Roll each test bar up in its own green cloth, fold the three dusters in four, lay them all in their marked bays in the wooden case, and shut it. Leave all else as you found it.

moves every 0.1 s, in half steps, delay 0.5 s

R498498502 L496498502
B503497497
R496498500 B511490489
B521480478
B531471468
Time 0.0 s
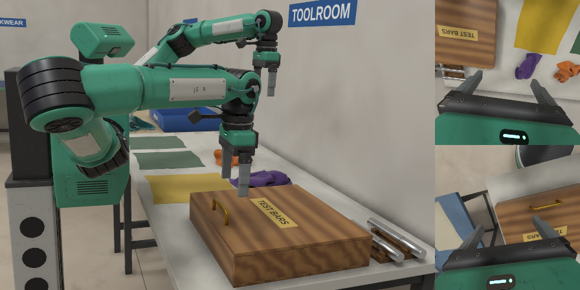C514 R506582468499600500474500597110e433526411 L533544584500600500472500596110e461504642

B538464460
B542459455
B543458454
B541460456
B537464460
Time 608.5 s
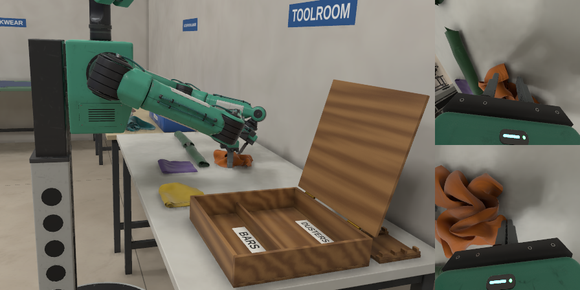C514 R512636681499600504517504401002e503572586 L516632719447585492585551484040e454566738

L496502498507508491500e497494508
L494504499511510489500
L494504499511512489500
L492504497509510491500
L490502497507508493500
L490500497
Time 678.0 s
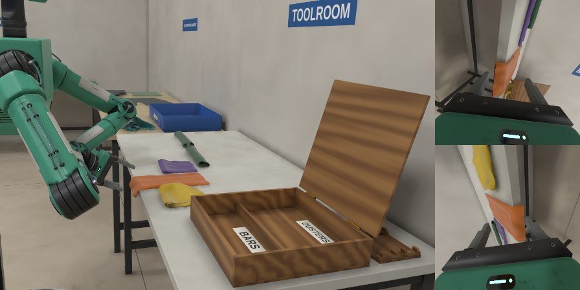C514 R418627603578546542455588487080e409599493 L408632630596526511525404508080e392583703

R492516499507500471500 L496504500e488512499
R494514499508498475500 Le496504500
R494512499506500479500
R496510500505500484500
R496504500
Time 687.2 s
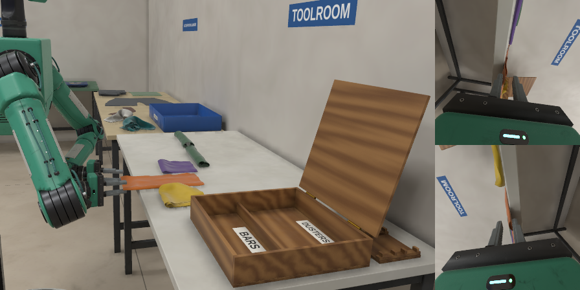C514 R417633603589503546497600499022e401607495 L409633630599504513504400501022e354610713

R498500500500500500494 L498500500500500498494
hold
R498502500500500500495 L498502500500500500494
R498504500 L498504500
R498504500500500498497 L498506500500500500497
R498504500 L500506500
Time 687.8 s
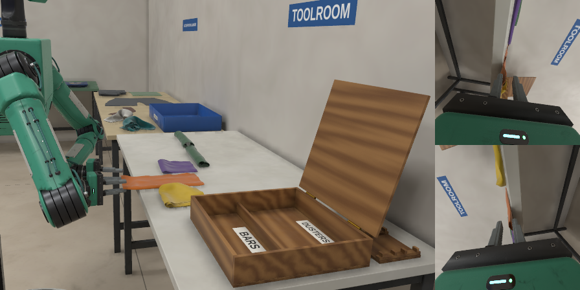C514 R417632603589503546497600499022e402606495 L408632630599504513504400501022e354610714

R498506500500500500495 L500504500500500500495
L498504500
R500502500
hold
R498500500
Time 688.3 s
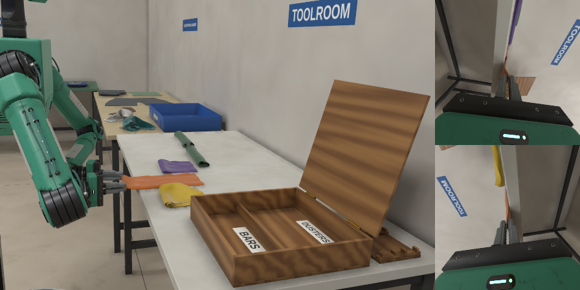C514 R417633603589503546497600499006e402607496 L408633630599503513503400501006e353610713

hold
hold
R504492502497500508500 L504492502497500508500
R510486503495500516500 L510486503493500517500
R514480505494500521500 L512482505494500521500
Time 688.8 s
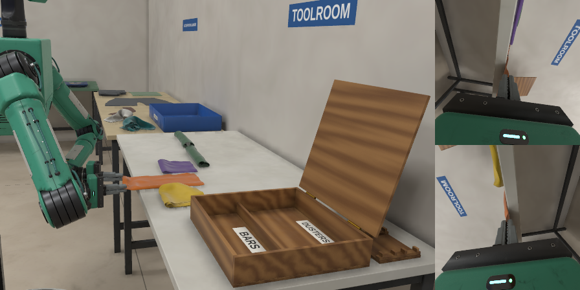C514 R417635603589503546497600499002e401607496 L408635630599503513503400501002e353611713

R517478507492500523500 L515480507492500523500e514480517
R519478506492500527500 L517478507492500527500
R521478506493500529500e528478501 L521476506493500529500
R523478508491500529500 L521476506491500529500
R523476508491500531500 L523476508491500529500
R523476508491502531500 L523476510491500529500
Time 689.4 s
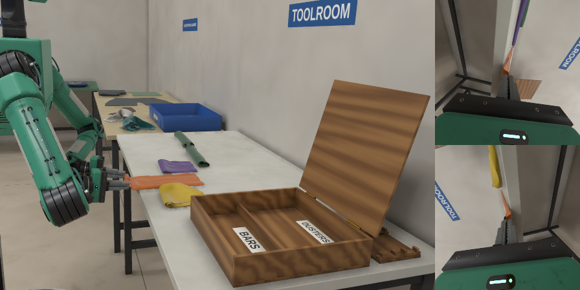C514 R420632604588516545485599495002e403605494 L411632631598516512515401505002e353609715

R525476508491502531500 L523476508491502531500
R525474510491500531500 L523476508491502531500e527470514
R525474508491500529500 L523476508491500529500e529470509
R525476508491500529500 L523474508490500527500e529472507
R523474508491500529500 L523474506491500529500e527474506
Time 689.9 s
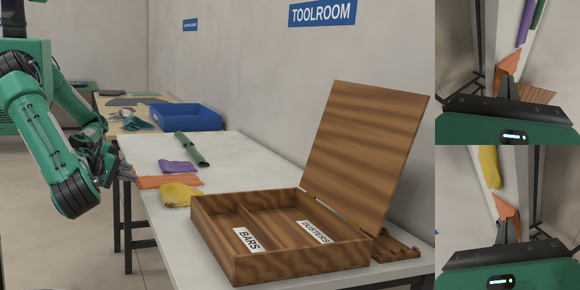C514 R426626606580542543459590488002e410599494 L417626633590542510541410512002e358604719

R523474508493500529500 L523474508491500529500e527474506
R525474508493500529500 L523474508491500529500
R525474510491500531500 L523474508491500529500
R525472510491500531500e536462523 L525474508491500529500
R523472508491500531500e534462521 L525472508491500531500
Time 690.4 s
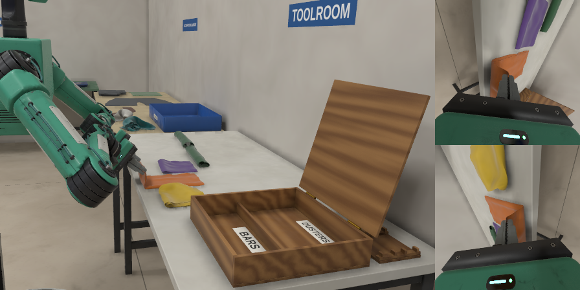C514 R433620608565566538436574480002e419593498 L424620635575565505564425520002e364597722

R523470508491500533500 L523470508491500533500
R523468508489500533500 L521468508491500533500
R523466508489500533500 L521466508491500533500
R523466508489500535500 L523466508489500533500
R523470508491500535500 L525470508489500533500
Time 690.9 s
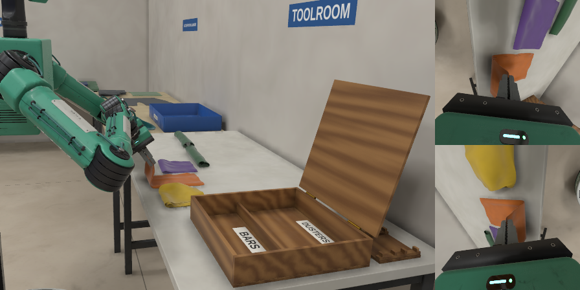C514 R440613611545584532419553475002e429584503 L431613637555584499581447525002e371590723

R525478510491500533500 L525478508489500533500
R529486509489500533500 L527486508489500533500
R533500511489500533500 L531498511489500533500e529474487
R537512513491500533500 L537512513491502533500e529466491
R537526513491500531500 L541524512491500531500e527478484
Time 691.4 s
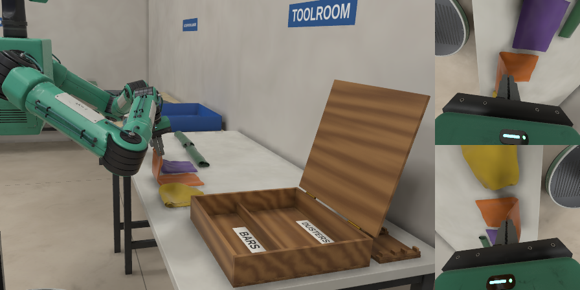C514 R447605613516596523407522471002e437576510 L438605639527596490593477529002e379583721

R539532513491500529500 L541532512491500529500
R539536513492502525500 L539538513492500527500
R539538513492502523500 L539540515492500523500
R537542513494500521500 L537542513494500521500
R535544511494500521500 L537542513494500519500
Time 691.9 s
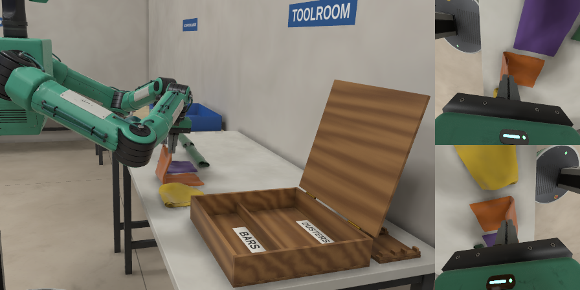C514 R457605616485598514405490470002e441572520 L447605642496598481595510529002e387577718

R533542509494500519500 L535542511496500518500
R531540509495500514500 L531540509495500516500
R525534508497500512500 L525532508497500512500
R519526506497500508500 L519526506499500508500
R508512503498500504500 L508514503498500504500
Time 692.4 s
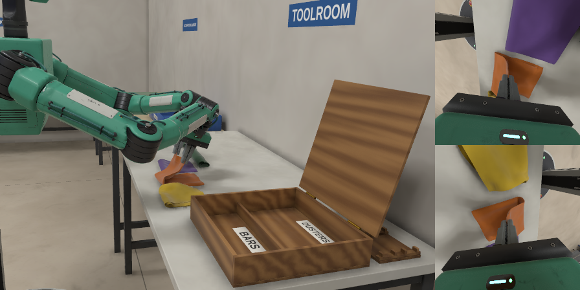C514 R468616620463592507410466472002e443573533 L458616646473592473590534527002e393576709

hold
hold
hold
R512504503498500502500 L508504503500500502500
R524510504498500504500 L521510506500500504500
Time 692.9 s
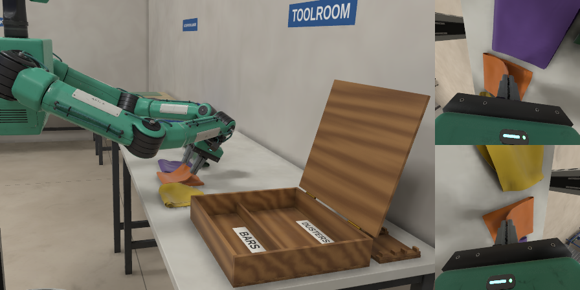C514 R475625622451587503416453474002e443574547 L466625648461587470585547526002e399575699

R523516506498500504500 L521516506498500504500
R514520503 L514518505
R506516501 L508516503500500502500
R504512500500500500500 L504514502
R502508500
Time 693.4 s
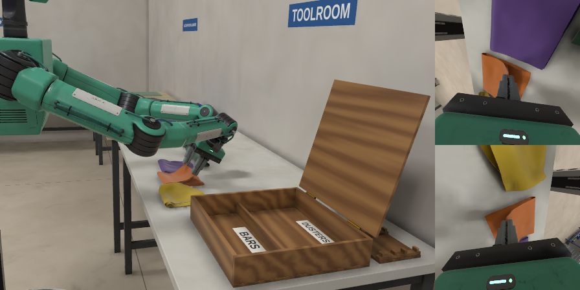C514 R477626622450586503416452474002e443573549 L467626649460587470584548526002e400575697

hold
hold
hold
hold
hold
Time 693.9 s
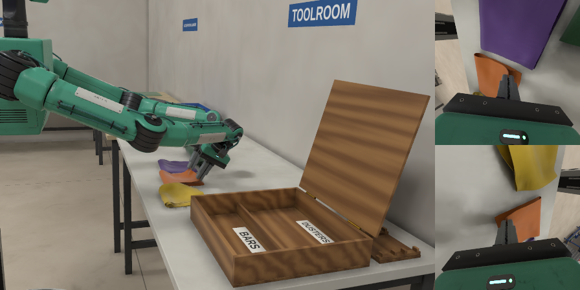C514 R481631623448585502417450474002e443572556 L471631650458585469583550525002e404573690

hold
R496496498
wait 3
R496498500500500500510 L498498500500500500510
R496498500500500500518 L498498500500500498518
R498498500500500498500
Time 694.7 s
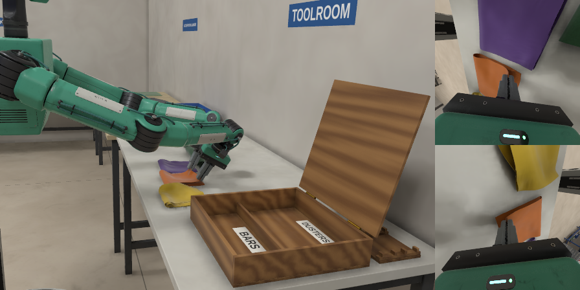C514 R481631623448586502417451474002e443572557 L471631650458586469583550525002e404573690

R500496500502500496500 L498498500502500498500
R502494500501500494500 L502494500501500494500
R506490499503500490500 L506490501503500488500
R508486501505500486500 L508486503505498484500
R508480503506500481500 L508480501506500481500
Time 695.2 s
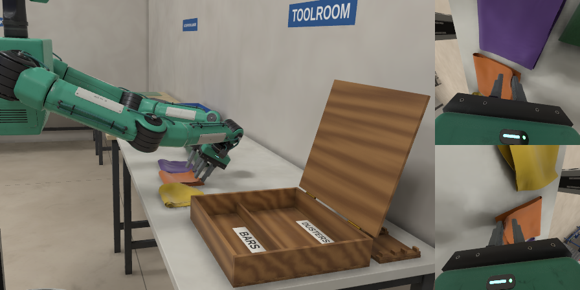C514 R481631623448586502417451474020e443572557 L471631650459586469583549525020e404573690

R504476502506500479500 L504474502506500479500
R504470500506500477500e507490463 L502470502506500479500
R502464500506500477500 L502464502506500477500
R502458500508500479503 L500458500506500477503e491486533
R496454498506500479500 L494454499506500479500
